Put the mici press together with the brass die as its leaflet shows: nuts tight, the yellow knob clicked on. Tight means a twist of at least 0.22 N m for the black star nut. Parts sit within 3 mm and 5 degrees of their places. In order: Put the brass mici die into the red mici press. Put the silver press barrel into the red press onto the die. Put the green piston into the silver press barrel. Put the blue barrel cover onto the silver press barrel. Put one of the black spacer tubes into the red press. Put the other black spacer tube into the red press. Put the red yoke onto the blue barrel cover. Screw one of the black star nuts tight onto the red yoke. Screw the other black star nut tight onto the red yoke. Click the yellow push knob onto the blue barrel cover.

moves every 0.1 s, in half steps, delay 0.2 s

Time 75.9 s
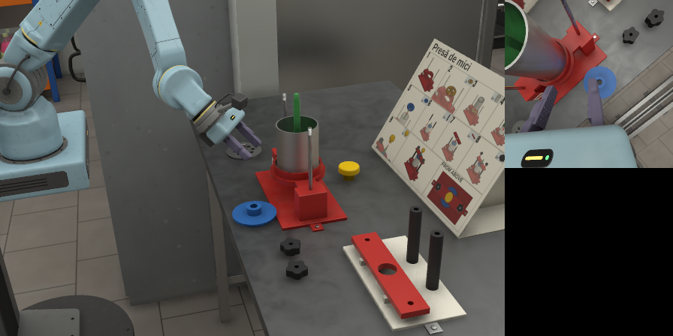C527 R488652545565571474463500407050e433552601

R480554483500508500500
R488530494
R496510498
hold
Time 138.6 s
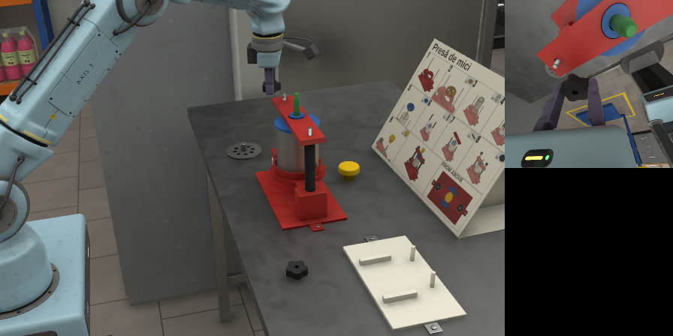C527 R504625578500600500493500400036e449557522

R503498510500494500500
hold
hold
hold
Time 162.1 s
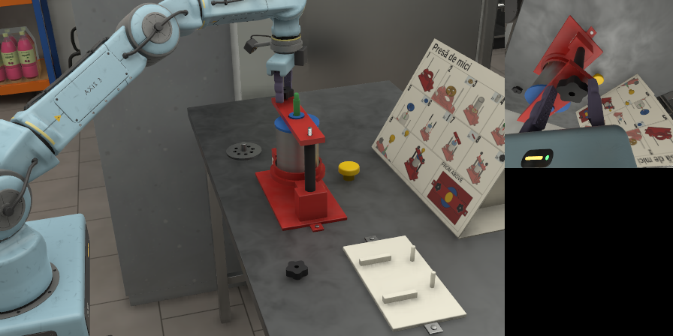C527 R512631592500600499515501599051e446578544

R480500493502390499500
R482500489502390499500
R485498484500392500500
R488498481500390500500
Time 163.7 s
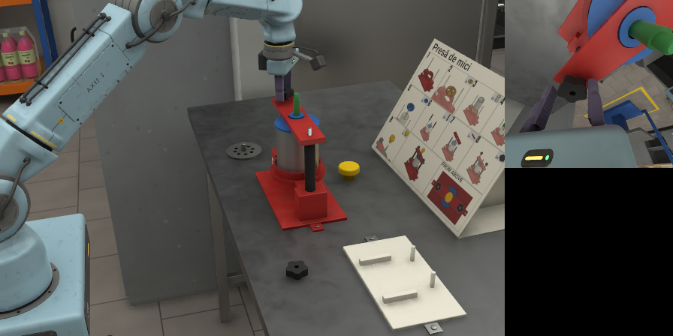C527 R510631581500600499473498404051e452564527

R501500502502498499460
R501500502500500500460
R501500502500502500461
hold
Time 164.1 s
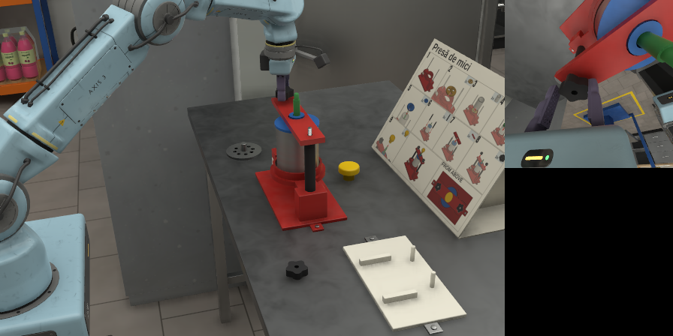C527 R510631582499600499480499402037e453564526

R500500503500512500500
R497500502500536500500
R492500506500562500500
R489502508500588500500
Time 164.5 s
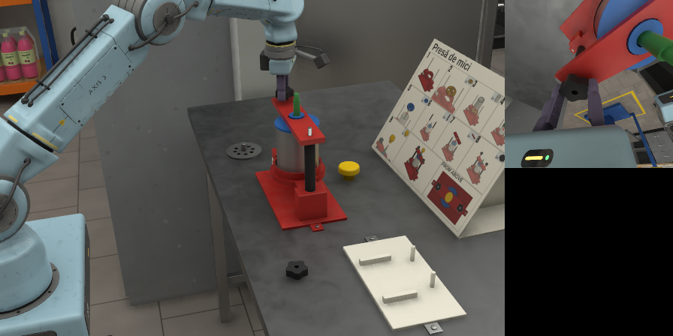C527 R510631582499600499474499404036e452564527

R488500511498602501500
R490500513498608501500
R494500515498608501500
R496502515498608501500e480514533
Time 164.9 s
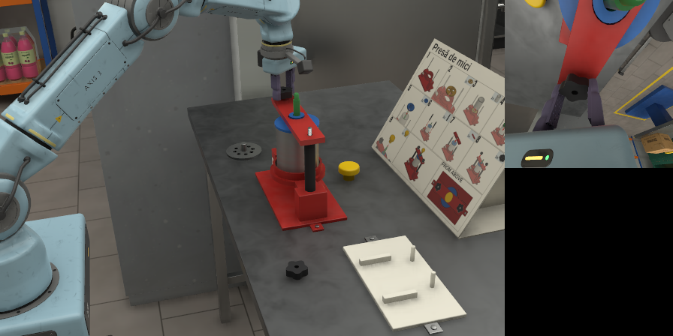C527 R507631584500600500420500440036e448563531

R499502516498610501500
R501502514498608501500
R505502514497608502500
R507502512497612502500
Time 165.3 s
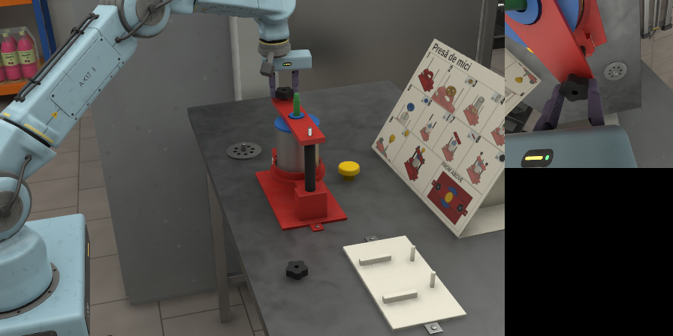C527 R507631587500600500402500518036e444566537

R510502510498612501500
R510502507498610501500
R514502505498608501500
R514502502498610501500
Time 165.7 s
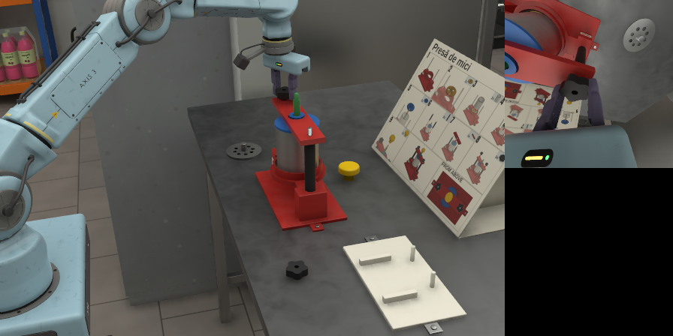C527 R509631590500600499447501585036e444573542

R513502498498612501500
R514502495498610501500
R511502492498610501500
R510502490498608501500
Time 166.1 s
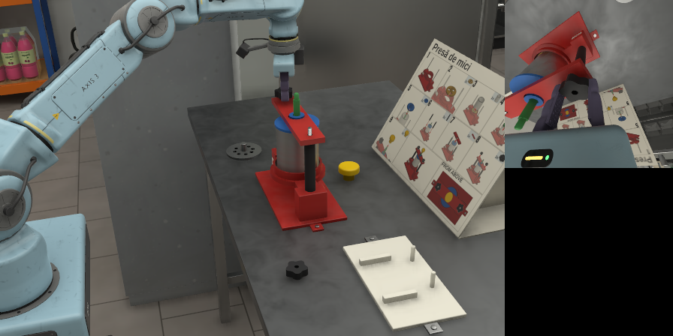C527 R513631590500600499527500596036e446578544

R508502487500610503500e498516511
R506502485500612503500
R502502483498612501500
R498502484498608501500
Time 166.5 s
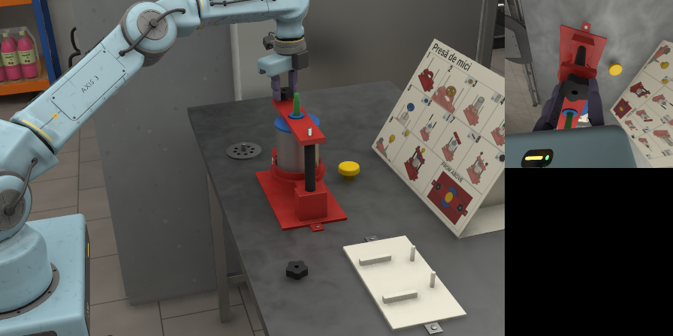C527 R515631588500600499589500545036e445581546

R496502485500606503500
R496502488500584503500
R497502492500562503500
R498502497500532503500
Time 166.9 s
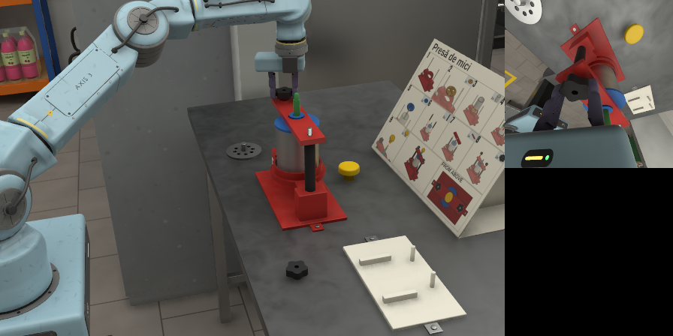C527 R515631584500600499595499469036e442580549

hold
hold
R501500502500500500514
hold
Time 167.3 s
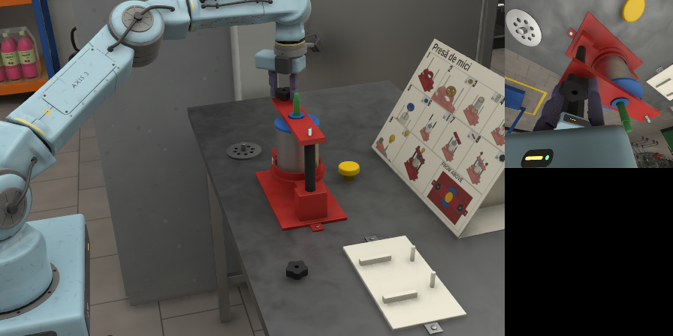C527 R515631583500600499587499450036e441580549

hold
hold
R500502500501496502500
R504502499501488502500
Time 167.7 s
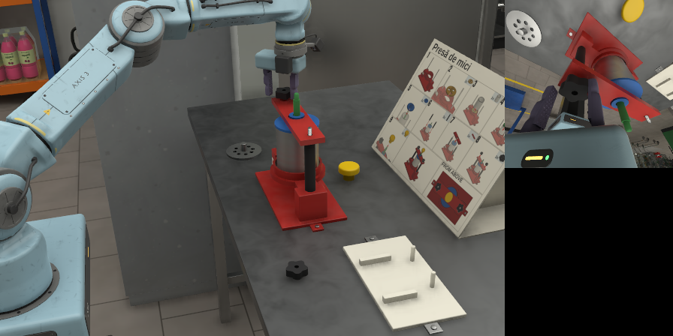C527 R515631584500600499586499450051e441581549

R507500500500476500500
R508500504500458500500
R506500511500438500500
R505500516500414500500
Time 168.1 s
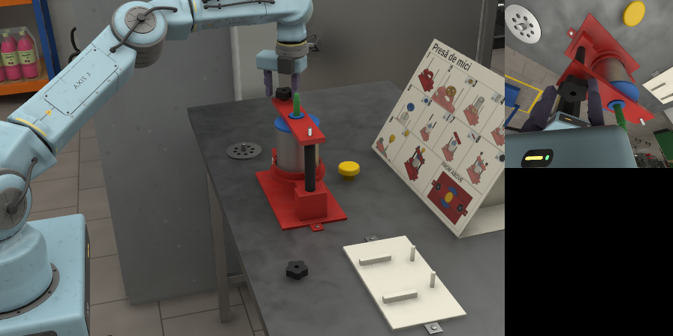C527 R516631584500600499592500462051e443581548

R500500520500396500500
R496500521500390500500
R493500520501392502500
R489500518501390502500
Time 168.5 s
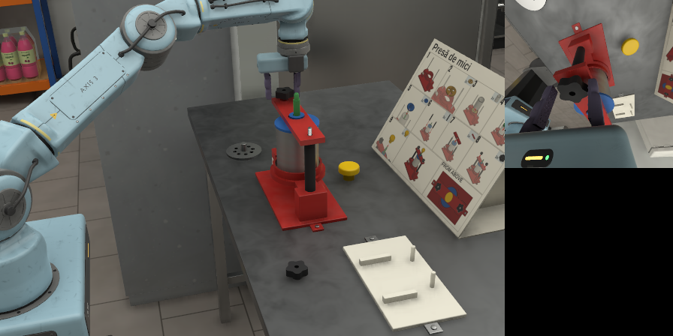C527 R516631587500600499596501529051e447582545

R484500515500390500500e491490502
R480498513502392499500e484482505
R479500508502388499500
R480502503500390500500
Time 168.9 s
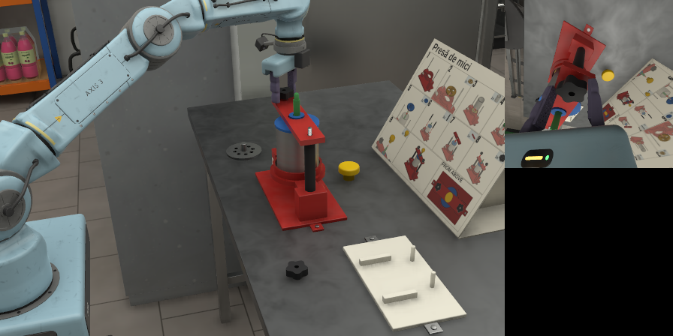C527 R514631591500600499544501590051e446580545

R479498498500390500500
R478500494500390500500
R480500490500390500500
R483500488500390500500
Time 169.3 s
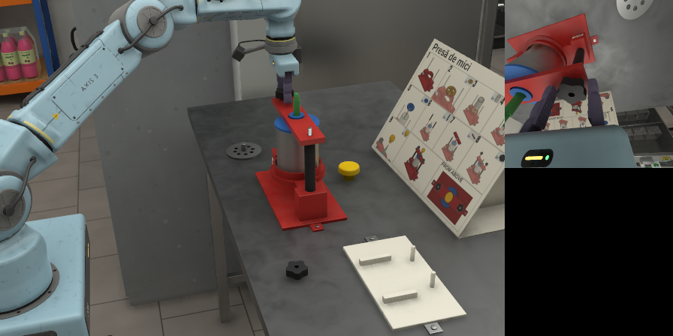C527 R509631592500600499463501593051e444573543

R487498482500390500500
R492498479501390502500
R494498479501390502500
R500500480502390499500
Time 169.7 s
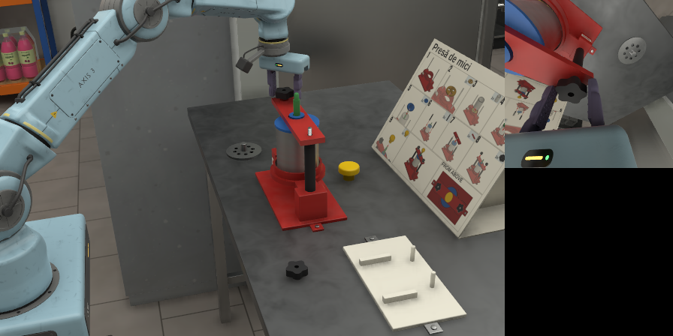C527 R506631588500600499406500534051e444566537

R503500480502394499500
R507500480500396500500e515490476
R512500483500396500500e517496480
R515500486501398502500e522502479
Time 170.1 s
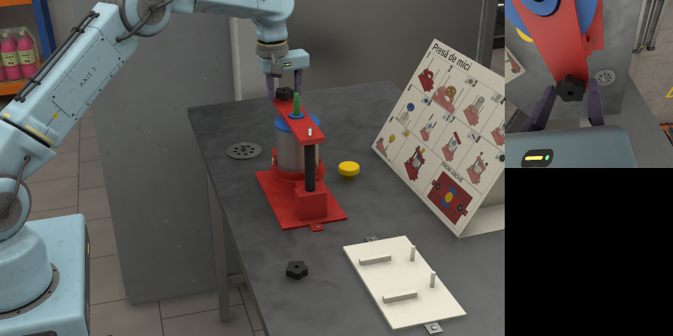C527 R506631584500600499411499454051e447562531

R514500489501414502500
R514500495500432500494
R510500503502454499500
R508500504502472499460
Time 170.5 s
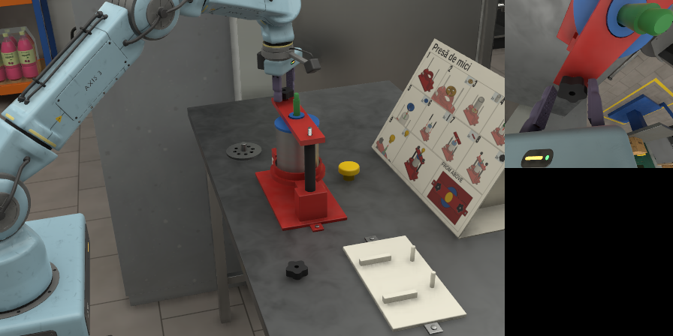C527 R509632581499600499462499408051e451563527

R502500503500488500460
R500500503500496500462
hold
R498500501500506500500
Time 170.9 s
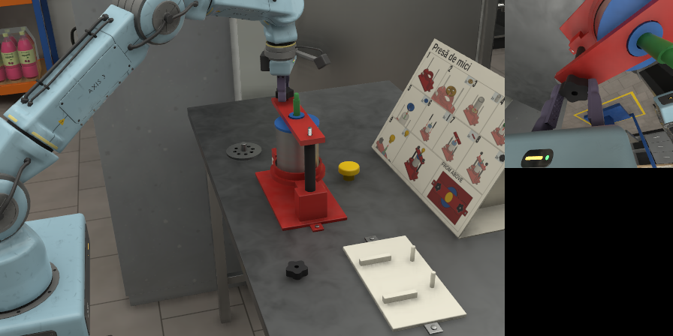C527 R510632582500600499480499402037e452564527

R495500504500526500500
R491500504500552500500
R489500508500578500500
R487500510498596501500
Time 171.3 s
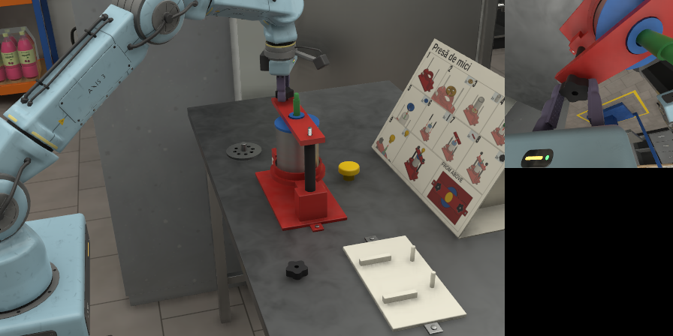C527 R509632582500600499467499406037e451564528

R488500514498602501500
R491500514498606501500
R493500518498610501500
R496500518498610501500
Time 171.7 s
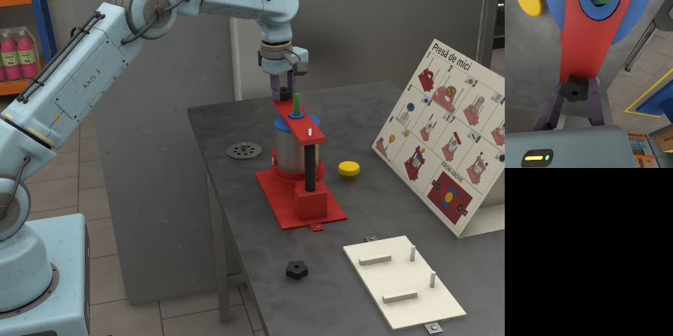C527 R507632584500600499413500450037e447564532

R500500517498610501500
R503500518498612501500e489526531
R506500515498612501500e491530532
R510500513498612501500e498532527
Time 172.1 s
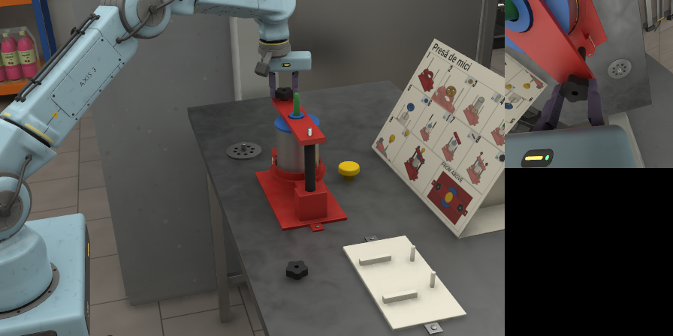C527 R507632588500600499404500530037e444567538

R513500510498610501500e503534520
R513500508500608500500e504530519
R515500504500608500500
R516500501498612501500
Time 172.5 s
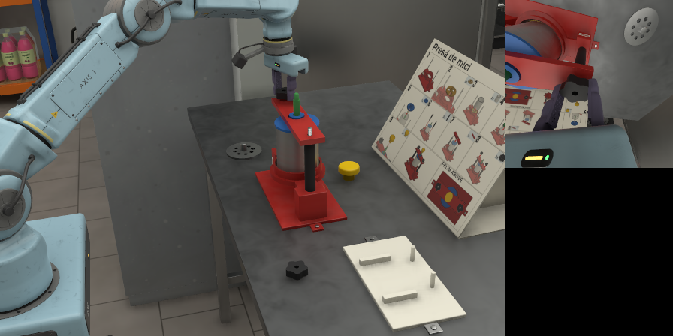C527 R510632590500600499459501591037e444574543

R515500496498610501500
R514500492498610501500
R512500489498610501500
R510500487498610501500
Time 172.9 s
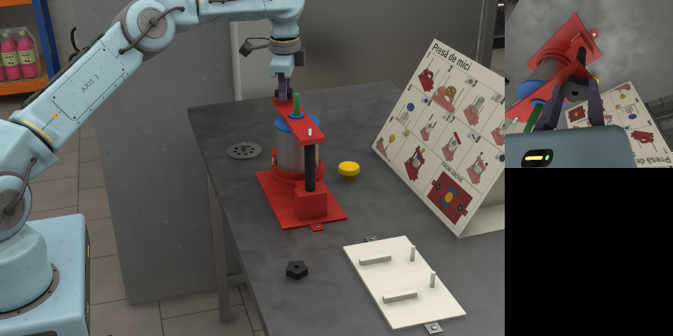C527 R513632590500600499540501592037e446579545

R508500484498610501500
R504500482498608501500
R501500482498610501500e486506515
R497500482498610501500
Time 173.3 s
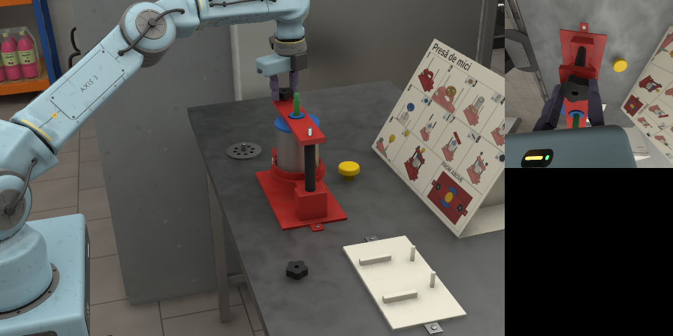C527 R516632587500600500595500533037e445580546

R494500482498612501500
R490500483500610503500
R489500486500596503500
R490500490500572503500
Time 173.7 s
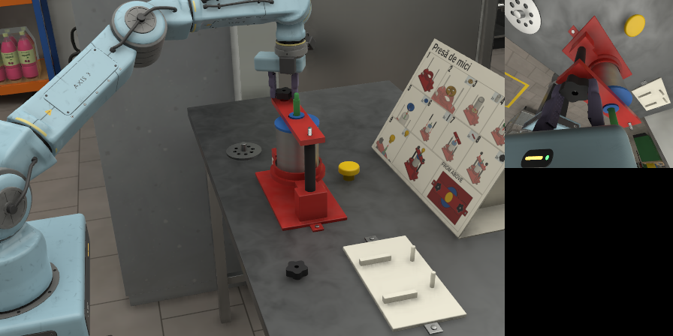C527 R515631584501600499588499452037e440581550

R494500495500544503500
hold
hold
R499500498500504500514
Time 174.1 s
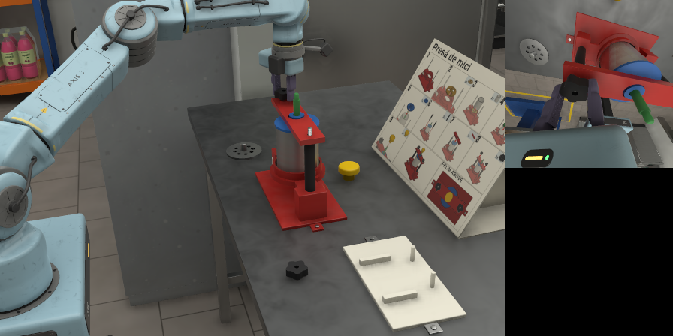C527 R514631582500600499559499419037e438581552

hold
hold
hold
hold
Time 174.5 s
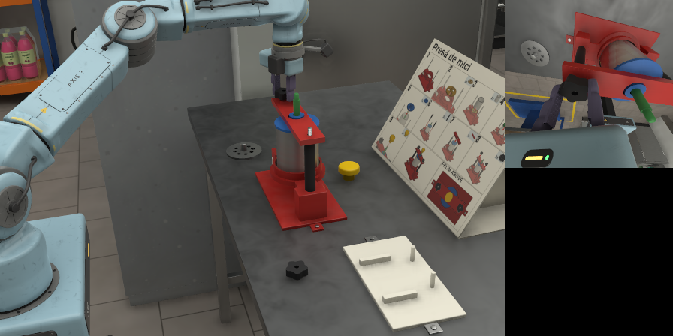C527 R514631582500600499558499419049e438581552

R500492497
R504480495
R505472494
R502470496
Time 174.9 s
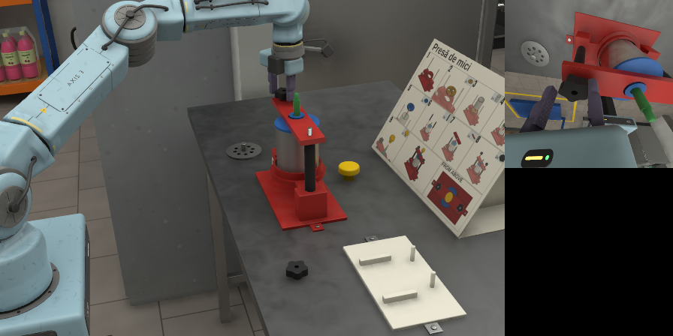C527 R514630582500600499558499418051e438580551

R502478499
R502490499
hold
hold
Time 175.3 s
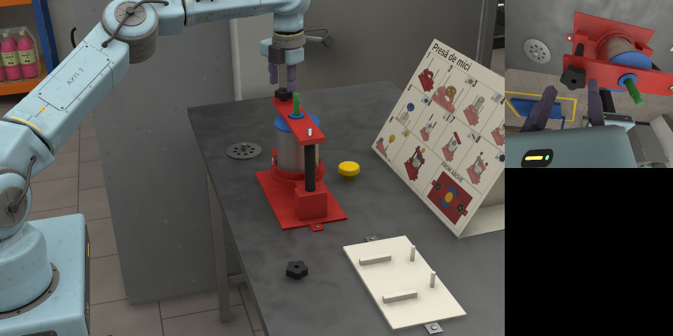C527 R514625581500600499558499418051e439579550

R485498484500484500504
R473498465500464500500e456462505
R463500448500446500500
R461508435500434500500
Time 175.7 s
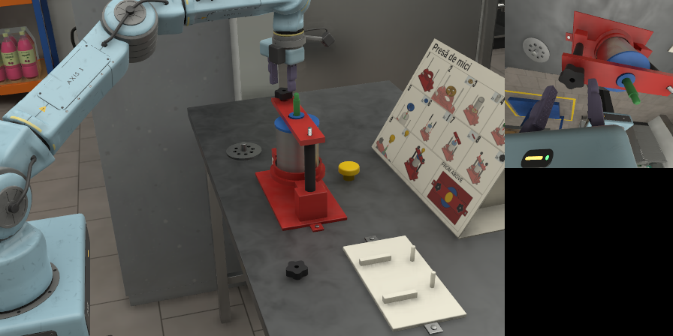C527 R512625579500600499564499423053e434574550

R463512425500426500500
R471518422500422500500
R480526420500424500500
R487530420500424500500
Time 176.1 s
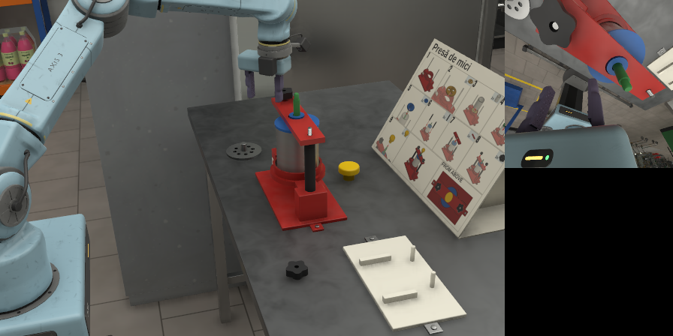C527 R505627564501600500593499464055e426560545

R494534419499424498500
R500540417497424500500
R506542418498424501500
R511546419500424500500
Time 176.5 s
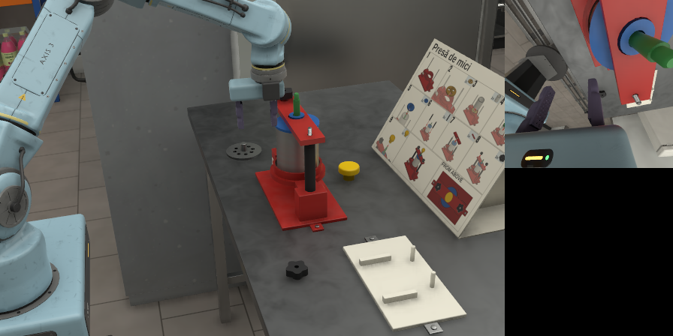C527 R502634546501600500598499522055e428551535

R514550416500424500500
R514552419500424500500
R514554419500422500500
R512554420500424500500e550504450
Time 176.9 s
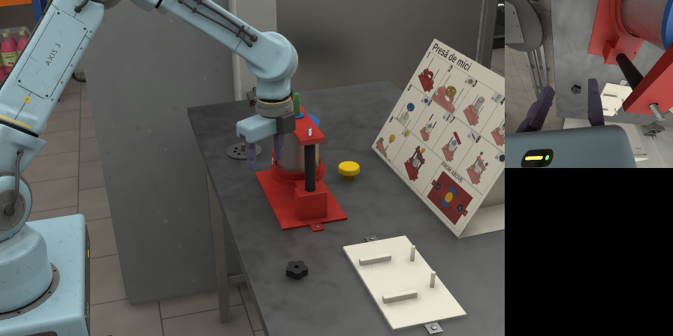C527 R505645528500600500570500572055e438548523

R509556423499426498500
R509560426499426498500
R507560427499426498500
R505558434500430500500
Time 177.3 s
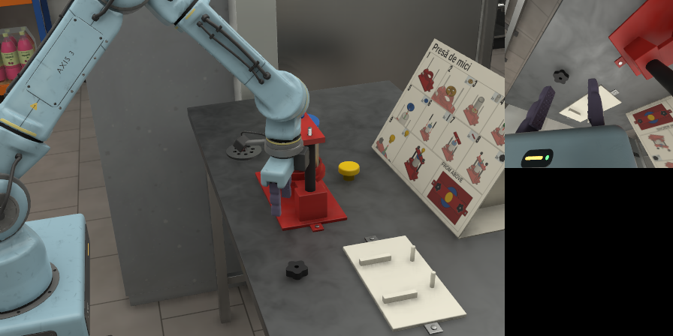C527 R507657511500600500519500598055e449550511

R501548452500446500500
R500536467499462498500
R499518486499480498500
R499506496500494500500
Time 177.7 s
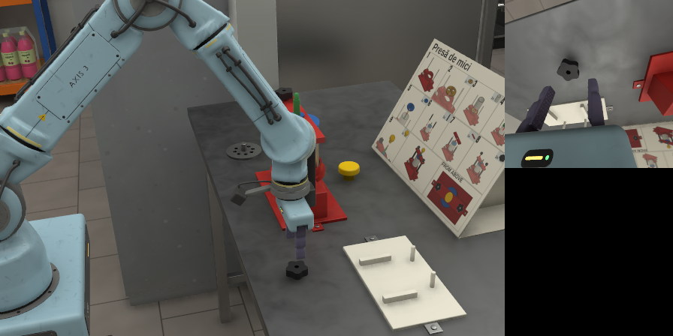C527 R508669499500600500473500596055e458554500

hold
hold
hold
R500514497
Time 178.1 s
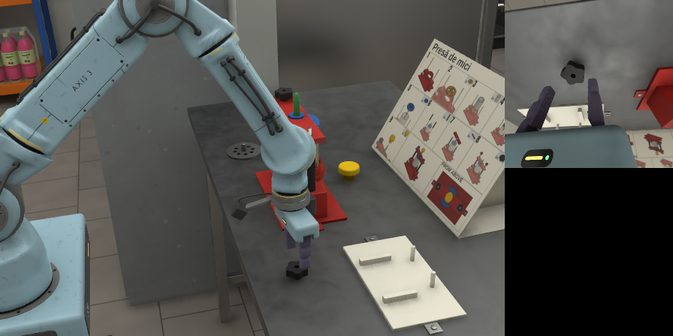C527 R508670497500600500467500595055e459554499

R501528494
R501536494500498500500
R501532494
R501526494
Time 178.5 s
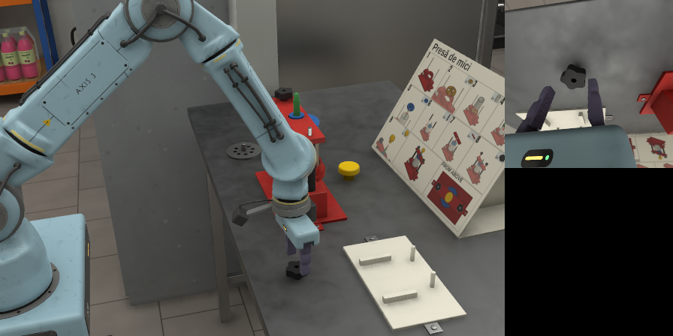C527 R508675497500600500467500594055e462557499

R501520494
R502510496
hold
hold
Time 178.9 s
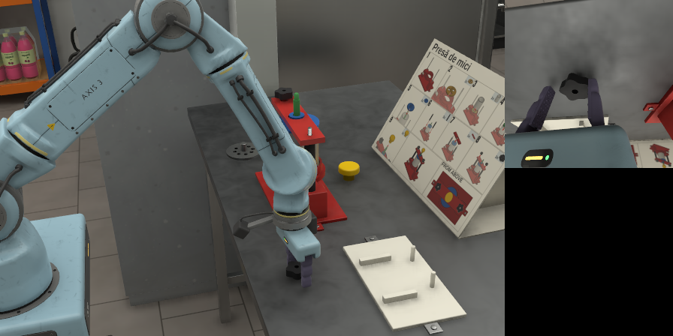C527 R508680496500600500467500594055e464560498

R498500501500500500460
R498500501500500500460
R500500500500500500460
R500500500500500500460
R500500500500500500463
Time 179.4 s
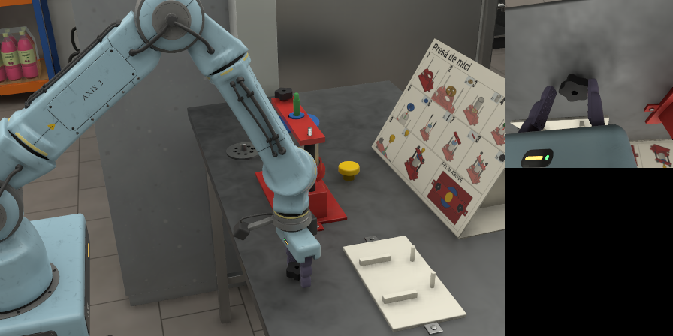C527 R508680496500600500467500594041e464560498

R500500500
hold
hold
R500476500
R500452500500498500500
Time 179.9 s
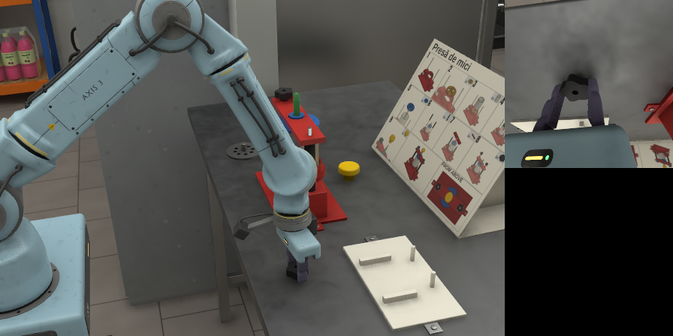C527 R508680496500600500467500594036e464560498

R501436504500490500500
R501436512500478500500
R504440519500462500500
R505444526500446500500
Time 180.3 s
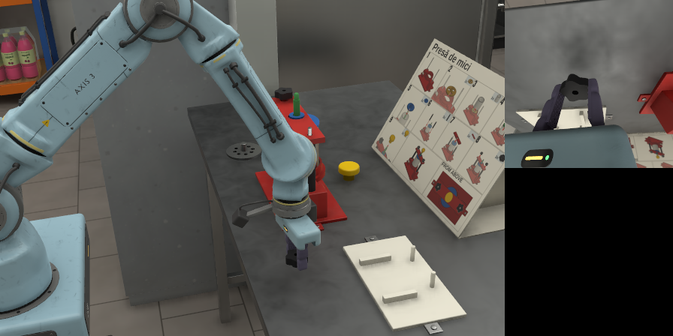C527 R508669496500600500462500592036e458552497

R505444534500432500500
R505442536500426500500
R506438538499424498500
R506438538500424500500e477478493
